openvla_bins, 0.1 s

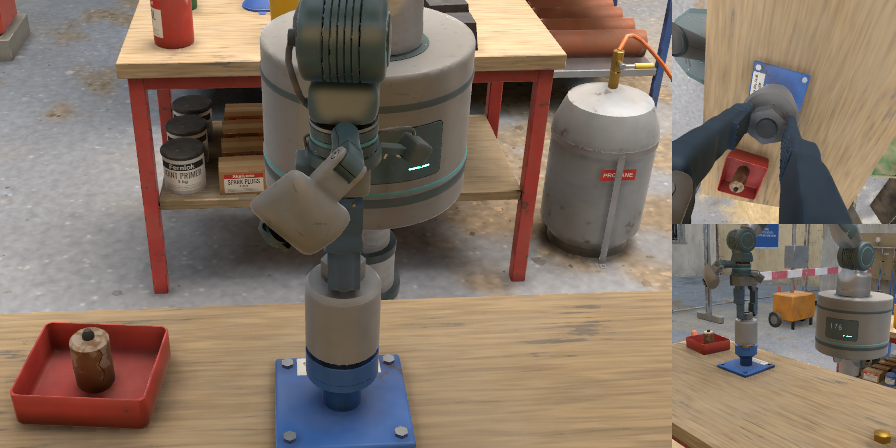R 8 52 913, 0 85 52, 3 52 -85, 39. Camera 721, 0 -85 -53

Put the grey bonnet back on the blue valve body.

125 127 129 128 166 151 0
